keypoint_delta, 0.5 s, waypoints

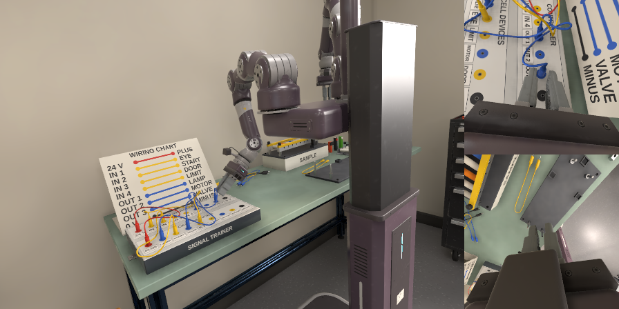R 480 61 1287, 0 100 1, 99 0 -17, 13. L -86 337 901, -68 67 -30, -41 0 91, 18. Base. Camera 1240, -3 22 98, 99 12 0

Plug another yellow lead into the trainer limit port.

R501500500500500500500500500 L537415525497492485513509497 B500500500
